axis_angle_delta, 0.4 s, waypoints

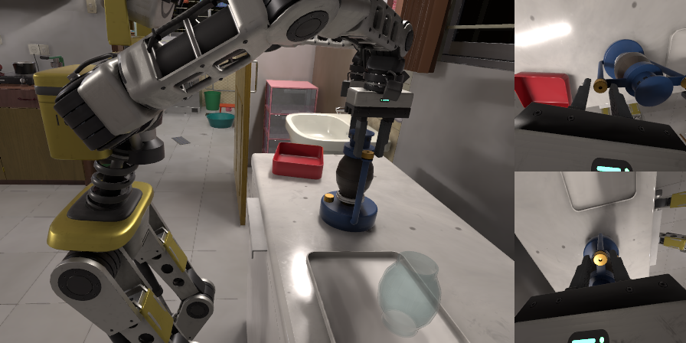R 509 -84 205, 0 0 -100, -100 -4 0, 34. L 533 72 207, 0 0 -100, -41 -91 0, 34. Base. Camera 239 -681 412, 7 92 -40, 100 -6 5

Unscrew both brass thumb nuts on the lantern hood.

right position: 0.0 0.0 0.0; rotation: 0.00 0.00 -1.00 33.0; gripper: 0.0
left position: 0.0 0.0 0.0; rotation: 0.00 0.00 -1.00 33.4; gripper: 0.0
base: 0.0 0.0 0.0
